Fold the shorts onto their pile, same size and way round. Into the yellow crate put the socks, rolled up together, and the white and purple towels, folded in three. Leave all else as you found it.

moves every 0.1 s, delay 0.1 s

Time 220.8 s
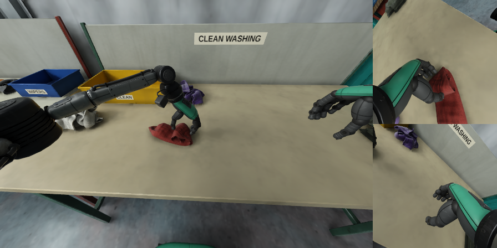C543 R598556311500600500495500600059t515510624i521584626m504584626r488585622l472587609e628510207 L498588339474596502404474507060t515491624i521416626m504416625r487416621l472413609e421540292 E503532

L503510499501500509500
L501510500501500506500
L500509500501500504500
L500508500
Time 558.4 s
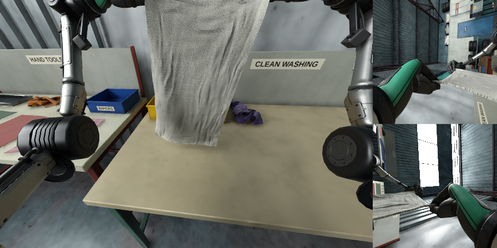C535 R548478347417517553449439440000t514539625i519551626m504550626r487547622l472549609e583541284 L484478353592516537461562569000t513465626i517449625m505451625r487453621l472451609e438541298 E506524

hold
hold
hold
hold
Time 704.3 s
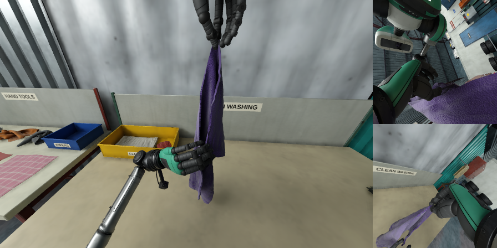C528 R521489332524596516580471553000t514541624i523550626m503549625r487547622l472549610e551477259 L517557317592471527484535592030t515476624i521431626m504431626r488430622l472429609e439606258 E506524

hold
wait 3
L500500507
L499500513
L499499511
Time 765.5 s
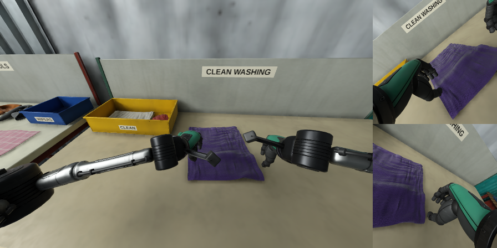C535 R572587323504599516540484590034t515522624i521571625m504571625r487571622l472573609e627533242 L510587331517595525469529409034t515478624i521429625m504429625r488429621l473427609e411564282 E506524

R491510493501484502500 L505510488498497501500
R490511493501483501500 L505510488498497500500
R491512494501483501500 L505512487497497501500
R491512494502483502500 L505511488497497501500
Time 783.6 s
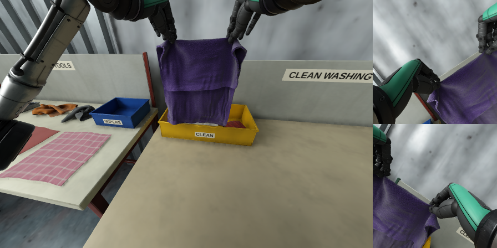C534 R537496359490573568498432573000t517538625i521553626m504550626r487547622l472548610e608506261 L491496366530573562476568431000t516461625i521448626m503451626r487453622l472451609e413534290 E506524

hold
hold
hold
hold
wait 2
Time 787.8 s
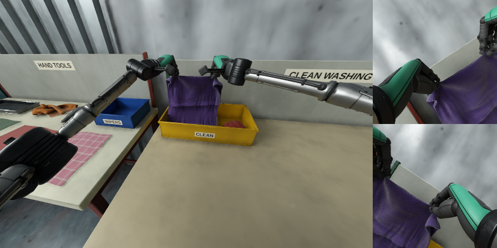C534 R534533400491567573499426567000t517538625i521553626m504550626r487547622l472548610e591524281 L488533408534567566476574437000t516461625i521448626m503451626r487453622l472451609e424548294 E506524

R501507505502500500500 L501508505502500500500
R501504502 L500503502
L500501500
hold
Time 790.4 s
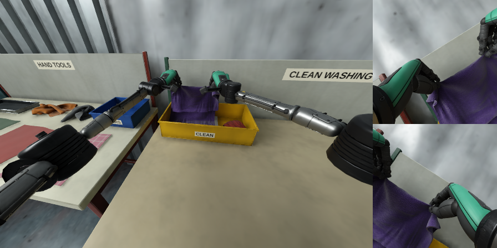C535 R536549413490562578498422562000t517538625i521553626m504550626r487547622l472548610e582537285 L490550421536562570477578442000t516461625i521448626m503451626r487453622l472451609e434549297 E506524

R501512506502500500500 L501510507502500499500e512496502
R501515506502500500500 L500511508e520510501
R501517507 L500516508502500499500e527520499
R501520505 L499522506e527519498
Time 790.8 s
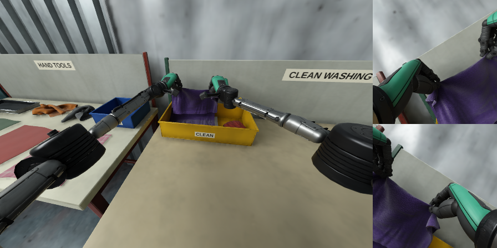C534 R537555416490560579498420560000t517538625i521553626m504550626r487547622l472548610e579542286 L490555424537560571478580444000t516461625i521448626m503451626r487453622l472451609e439548298 E506524

R500518504 L499519505e522510498
R500515501 L499515502e516505499
R500511500 L500511501e510503499
R501505500 L500505500e505501500
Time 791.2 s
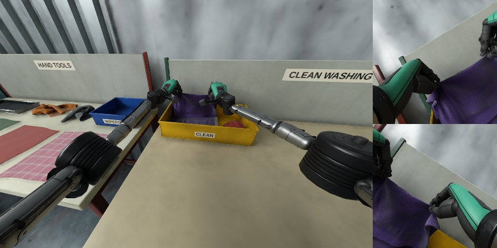C534 R537562418490560579498420560000t517538625i521553626m504550626r487547622l472548610e575547287 L491563426537560571478580444000t516461625i521448626m503451626r487453622l472451609e448554297 E506524

L500502500500499500500
hold
hold
hold
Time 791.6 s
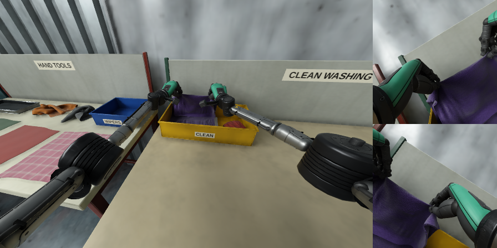C534 R537563418490560579499420560000t517538625i521553626m504550626r487547622l472548610e574548287 L491564426537560571478580444000t516461625i521448626m503451626r487453622l472451609e450554297 E506524

hold
R499499500
R499498500
hold
hold
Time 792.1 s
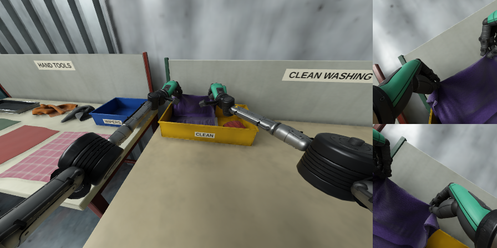C534 R537563418490560579499420560000t517538625i521553626m504550626r487547622l472548610e574548287 L491564426536560571478580444000t516461625i521448626m503451626r487453622l472451609e450554297 E506524

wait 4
R500498496499500500500 L499495497499500501500
R499497493497500500500 L500496493497500502500
R499496491495500500500 L500497490496500502500
R498497491495499500500 L500503489495501502500
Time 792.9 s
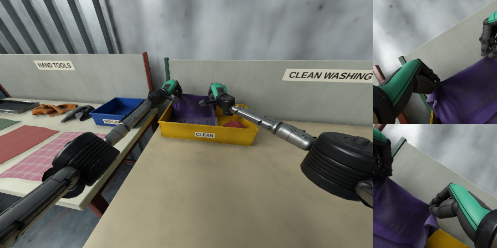C535 R537563416490561578499421562000t517538625i521553626m504550626r487547622l472548610e576547286 L490562425535561571477579443000t516461625i521448626m503451626r487453622l472451609e445554297 E506524

R499498491495500500500 L499502489494501502500e477488500
R499499490494500500500 L500503488493500502500e482498498
R499499487491500500500 L499499487492499503500e485505496
R498500485489499500500 L497501485490499504500
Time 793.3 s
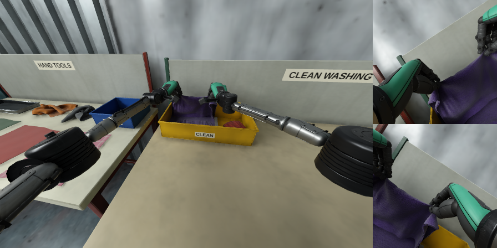C534 R536562413490567574499426567000t517538625i521553626m504550626r487547622l472548610e580542286 L490563421534567566474574438000t516461625i521448626m503451626r487453622l472451609e435550297 E506524

R498504485488499501500 L497503485490499505500
R498510486488499501500 L497509486490499505500
R498514488489499501500 L498513487490499505500
R499516489489499500500e502488499 L499516488490499505500
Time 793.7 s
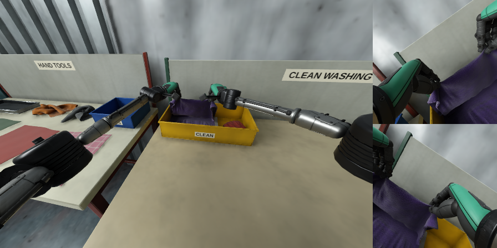C534 R535565407488577562499437578000t517537625i521552626m504550626r487547622l472548610e584535285 L489566415528578556471563428000t516461625i521448626m503451626r487453622l472451609e431552295 E506524

R498516489488499501500 L499516489489499506500
R498515489488499501500 L499515489489500506500
R498514489488499501500 L499514489490500506500
R498514489488499500500 L499515489490500505500
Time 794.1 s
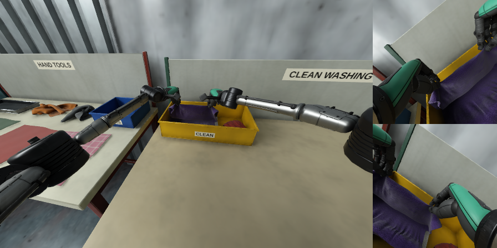C535 R534572402486586549498450587000t517537625i521552626m504550626r487547622l472548610e585531284 L488572409521587544468549419000t516461625i521448626m503451626r487453622l472451609e429551295 E506524

R498514490488500501500 L499514490489500505500
R499515490488500501500 L499514491489500506500
R499514491489500501500 L500514492490499506500
R499512493490499500500 L500512493492499505500
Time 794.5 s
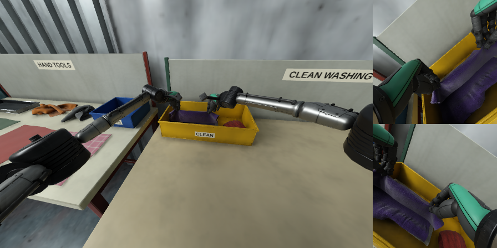C535 R534578397485593534498465594000t516537625i521552626m504550625r487547622l472548610e584530285 L488579405515594531465534413000t516462625i520448626m503451626r487453622l472451609e431550296 E506524

R499509495493499500500 L499508494494500503500
R499505496495500500500 L499505496496500502500
hold
hold
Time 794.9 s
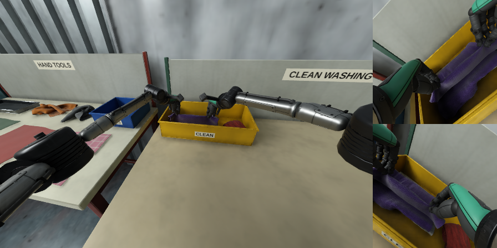C535 R533582394484596523497476597000t516537625i521552626m504550625r487547622l472548610e582531285 L487583402510597522464524410000t516462625i520448626m503451626r487453622l472451609e433549296 E506524

hold
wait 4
R501497502502500500500 L500497502502500499500
R501493505505500500500 L500493505504500498500
R501488508508500499500e500494499 L501489508506500496500
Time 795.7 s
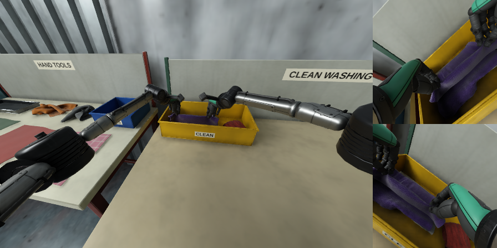C535 R533582394485596524498476597000t516537625i521552626m504550625r487547622l472548610e582531285 L487583403510597523465525410000t516462625i520448626m503451626r487453622l472451609e433549296 E506524

R502485510510500499500 L501485510508501495500
R502482511512501499500 L501482511511501494500
R502481511513501499500 L501480511512500494500
R501479512513500499500 L502478512511500494500
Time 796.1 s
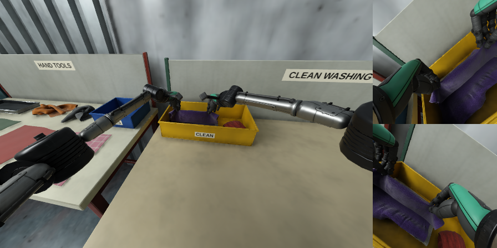C534 R534577399486592536498463593000t516537625i521552626m504550625r487547622l472548610e582530285 L488577407516593533466537414000t516462625i520448626m503451626r487453622l472451609e432550296 E506524

R502478511511500499500 L502477512510501494500
R502478511510501499500m500494497 L502478511509501495500
R502477512509501499500 L501477511508501496500
R501477511509501499500 L501476510508501496500
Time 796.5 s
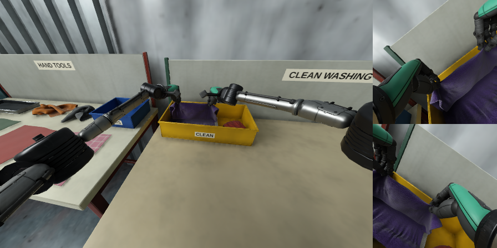C534 R535568404488585551498449586000t516537625i521552626m504550626r487547622l472548610e583530285 L489568412523586546469551420000t516461625i520448626m503451626r487453622l472451609e432550296 E506524

R502476509508501499500e497495500 L501476509508500496500
R501476505507501500500 L501476505506500496500
R500475502506500500500 L500475502504500497500
R500475498 L499475498e496490501
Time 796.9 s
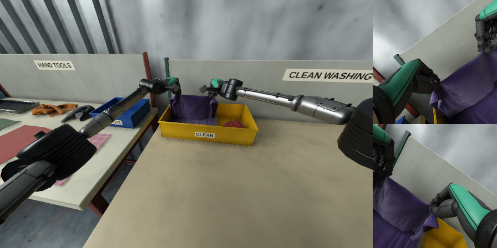C535 R536558408489579560498440580000t516537625i521552626m503550626r487547622l472548610e581528285 L489559416528579554471560426000t516461625i520448626m503451626r487453622l472451609e434548297 E506524

R499474495501500499500 L499475495e493488500
R499474492 L499474492500501500500
R498475490499501500500 L498474491
R498474489499500500500 L498475490
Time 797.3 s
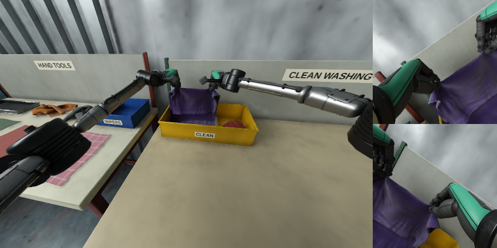C534 R535548407490578562498437578000t516537625i521552626m503550626r487547622l472548610e583524284 L489549415529578555472562427000t516461625i520448626m503451626r487453622l472451609e432544297 E506524

R498475489 L498475489499500500500
R499476489499500499500e505484494 L498476488
R498477488498500500500e503483495 L499477487498500501500
R498477487498500500500e504483494 L498478487498500501500
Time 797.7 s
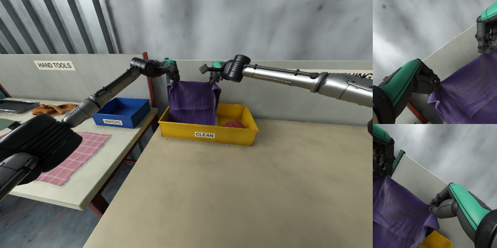C534 R534538403490578561498438579000t516537625i521552626m503550626r487547622l472548610e585518282 L488538411530579554471562427000t516461625i520448626m503451626r487453622l472451609e428541296 E506524

R498477486498500500500 L498476486498500501500
R498479484497500500500 L497479484498500501500
R498479484497500500500 L497479483498501501500
R497480483497500500500 L497480483497501501500
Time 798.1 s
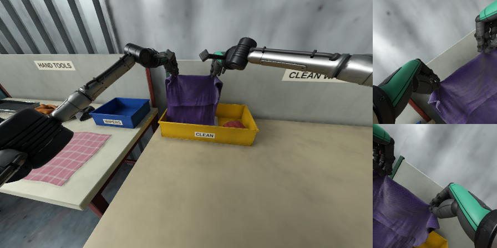C534 R534529397490580559498441581000t516537625i521552626m503550626r487547622l472548610e587512279 L488530405528581552471559425000t516461625i520448626m503451626r487453622l472451609e425537296 E506524

R497480482 L497480482497500501500
R497481481498500499500 L497480481498500501500
R497481481497500499500 L497482481498500501500
R497481481496500500500 L497483481497500501500
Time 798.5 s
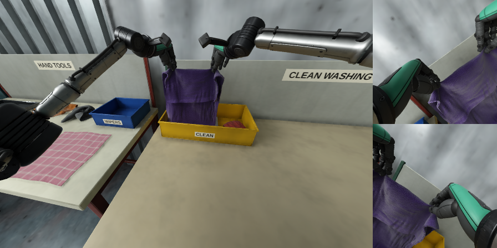C534 R532521390490582556498443582000t516537625i521552626m503550626r487547622l472548610e590508276 L486522398528583549470556423000t516461625i520448626m503451626r487453622l472451609e422534294 E506524

R497483481496500500500e502486492 L496483481496500501500
R497485482496500500500 L497484481496500501500
R498487483497500500500 L497486483497500502500
R498490486497500500500 L498490486498500502500
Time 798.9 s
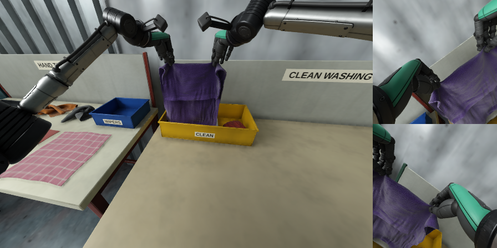C534 R531515382491585552498448585000t516537625i521552626m503550626r487547622l472548610e591503273 L485515390527585545469552420000t516461625i520448626m503451626r487453622l472451609e419531293 E506524

R499492490 L499494490498500501500
R499496495 L499496495e497495498
R500499498499500500500
hold
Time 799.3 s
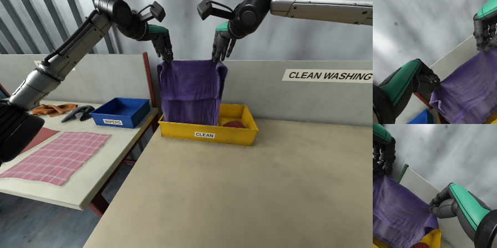C534 R531512378491586550498450587000t516537625i521552626m503550626r487547622l472548610e592501271 L485512386525587543468550419000t516461625i520448626m503451626r487453622l472451609e418529292 E506524

hold
hold
hold
hold
